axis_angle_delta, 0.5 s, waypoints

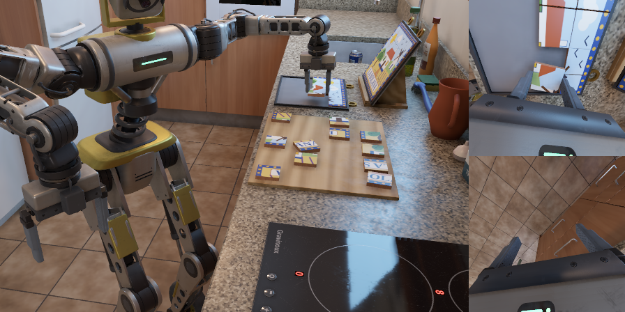R 410 -396 72, 0 0 -100, 0 100 0, 110. L 189 593 47, 7 3 -100, 88 46 8, 55. Base. Camera 1072 -652 584, -63 62 -47, 69 72 1

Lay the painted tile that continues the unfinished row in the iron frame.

right position: 0.0 0.0 0.0
left position: -1.0 2.3 -0.4; rotation: 0.02 0.01 1.00 9.1; gripper: 4.9
